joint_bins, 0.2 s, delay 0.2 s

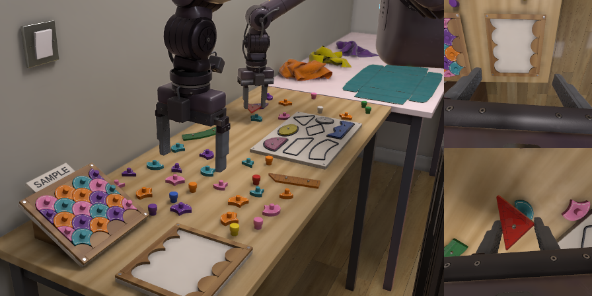R joints 81 62 -112 81 -59 0 -5, 467 -413 57, 0 0 -100, -90 -43 0, 49. L joints 129 64 -142 98 -72 14 -172, 463 409 236, 0 0 -100, -93 36 0, 110. Torso joints 841. Base. Camera 251 1197 609, 18 -90 -40, -98 -20 1

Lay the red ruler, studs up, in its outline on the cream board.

134 133 119 136 131 127 102 92 128 128 128 128 128 128 128 255 128 128 128 128
